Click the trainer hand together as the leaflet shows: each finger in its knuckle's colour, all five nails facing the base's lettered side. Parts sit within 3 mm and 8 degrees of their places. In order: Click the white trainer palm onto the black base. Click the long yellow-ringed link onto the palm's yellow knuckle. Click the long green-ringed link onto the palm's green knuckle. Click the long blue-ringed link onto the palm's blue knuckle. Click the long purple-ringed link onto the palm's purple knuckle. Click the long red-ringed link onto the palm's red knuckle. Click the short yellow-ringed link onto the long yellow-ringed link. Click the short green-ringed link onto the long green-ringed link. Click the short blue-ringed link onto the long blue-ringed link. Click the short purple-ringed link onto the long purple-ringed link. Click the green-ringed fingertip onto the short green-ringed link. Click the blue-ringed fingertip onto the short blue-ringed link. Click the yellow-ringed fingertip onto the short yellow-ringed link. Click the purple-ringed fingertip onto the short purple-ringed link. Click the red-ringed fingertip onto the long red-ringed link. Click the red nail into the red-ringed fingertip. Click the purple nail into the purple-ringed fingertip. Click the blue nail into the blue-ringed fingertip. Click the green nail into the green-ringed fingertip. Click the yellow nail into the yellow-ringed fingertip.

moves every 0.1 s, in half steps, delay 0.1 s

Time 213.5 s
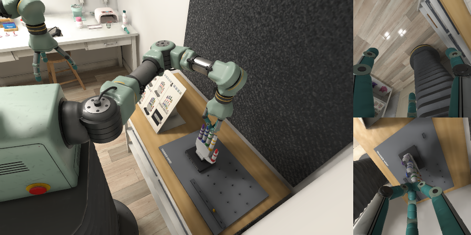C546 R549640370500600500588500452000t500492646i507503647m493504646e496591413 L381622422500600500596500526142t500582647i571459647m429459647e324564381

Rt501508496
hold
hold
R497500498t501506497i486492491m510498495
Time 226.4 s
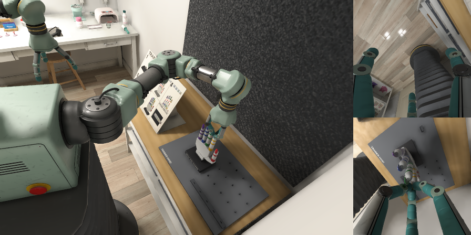C546 R552644365500600499588500452002t500491646i509505646m492504645e502598410 L381622422500600500596500526142t500582647i571459647m429459647e324564381

R497474498500496500500t500484500i514508500m487508500
R491454499500490500500t500478501i519511500m481511501
R483444504500470500500t500478501i519512501m480512501
R471444508500450500500
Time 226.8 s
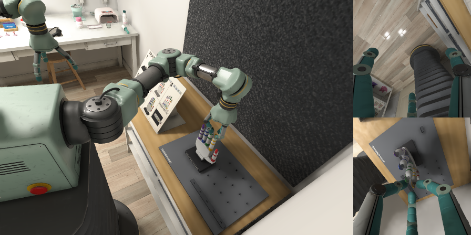C546 R552642365500600499589500454028t500476646i520511646m482510646e501596411 L381622422500600500596500526142t500582647i571459647m429459647e324564381

R461448513500432500500
R456450517500426500500
R453452517500424500500t500499500
R452454519500426500500i501500500
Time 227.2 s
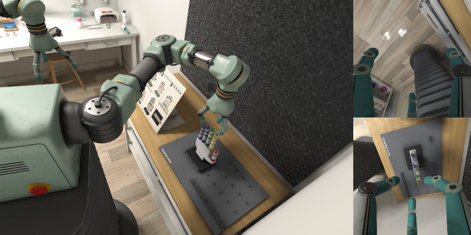C546 R547633367500600499599500486058t500463647i532519647m468518646e495584413 L381622422500600500596500526142t500582647i571459647m429459647e324564381

R450456518502426501500e432424506
R448458519502426501500e427424503
R445464519500426500500e425430499
R442472520500426500500
